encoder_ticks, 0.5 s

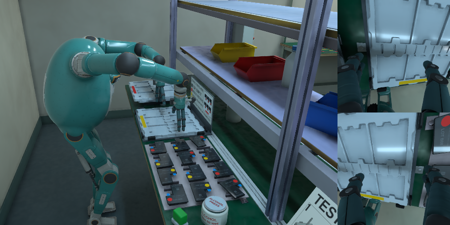R joints 94 86 -99 98 114 -61 111, 451 -354 77, 0 22 -97, 2 -97 -22, 126, tips 0 -76 145, 12 74 147, -12 73 147. L joints 91 26 -74 92 -96 76 -5, 423 -91 77, 1 -22 -98, 2 -98 22, 126, tips 0 75 145, 12 -74 147, -12 -74 147. Torso joints 475. Base. Camera 88 -1643 709, 22 89 -40, 97 -23 1
3116,3028,916,3167,3344,1352,3314,126,0,-76,145,12,74,147,-12,73,147,3088,2344,1211,3091,958,2910,1989,126,0,75,145,12,-74,147,-12,-74,147,475,0,0,2048

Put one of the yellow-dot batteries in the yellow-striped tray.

3115,3028,916,3166,3346,1352,3311,126,0,-75,145,12,73,147,-12,73,147,3088,2342,1210,3088,958,2910,1989,126,0,75,146,12,-73,147,-12,-73,147,475,7,-48,2048
